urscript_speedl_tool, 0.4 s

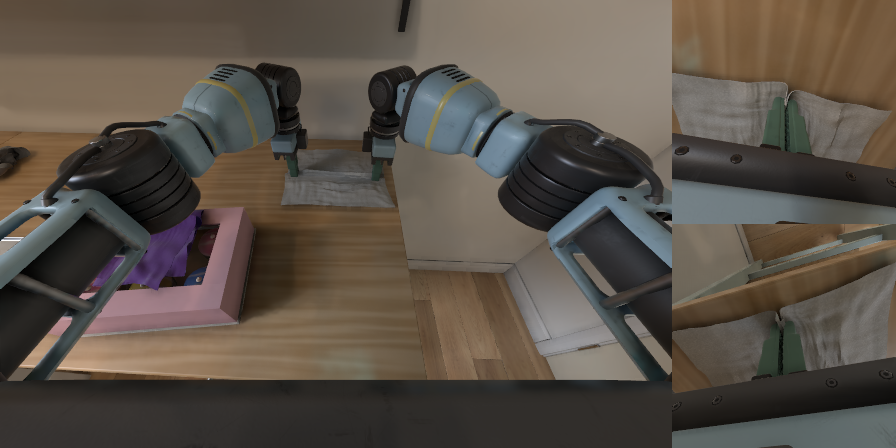R 106 388 469, -1 100 0, -8 0 -100, 2. L -113 388 485, 1 100 -1, 7 1 100, 2. Base. Head 0 52. Camera 402, 0 79 62, 100 0 0

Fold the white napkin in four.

speedl(in_tool([0.000, 0.001, -0.075, 0.00, 0.00, 0.00]), a=5) # right
rq_move(253) # right
speedl(in_tool([0.000, -0.008, -0.075, 0.00, 0.00, 0.00]), a=5) # left
rq_move(253) # left
set_base([0.001, 0.000, -0.001])
set_head([0.00, 0.00])
